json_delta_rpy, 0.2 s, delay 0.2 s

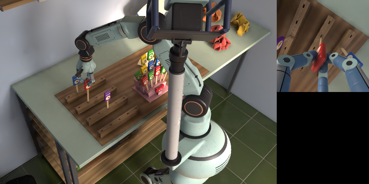R 475 242 194, 0 6 -100, 100 2 0, 6, tips 0 -19 147, 6 4 146, -6 4 146. Base. Camera -436 800 1242, 48 -50 -73, -67 -74 6

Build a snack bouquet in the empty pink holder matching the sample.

{"arm": {"position": {"x": -13.1, "y": -39.0, "z": 16.3}, "rotation": {"roll": -2.7, "pitch": 0.3, "yaw": -0.3}, "grip": 0.03}}
